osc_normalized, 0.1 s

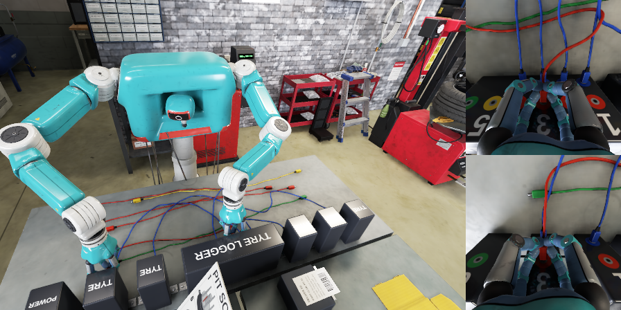R 530 -315 914, 8 0 -100, 70 71 5, 9, tips 0 -7 119, 8 0 120, 0 15 122, -16 0 123. L 534 66 916, 15 -1 -99, -67 73 -11, 10, tips 0 8 120, 9 0 120, 0 -15 123, -16 0 123. Base. Camera 960 -128 1591, -74 30 -60, 34 94 6

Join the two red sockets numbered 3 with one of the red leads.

[-0.002, 0.001, 0.003, 0.011, -0.014, -0.001, 1.00, 0.000, 0.020, -0.011, -0.029, 0.000, -0.025, 0.000, -0.033, -0.023, 0.026, 0.000, -0.029, 0.005, -0.003, 0.005, 0.002, -0.015, -0.004, 1.00, 0.000, -0.016, -0.009, -0.024, 0.000, -0.019, 0.000, 0.030, -0.022, 0.026, 0.000, -0.022, 0.000, 0.000, 0.000]
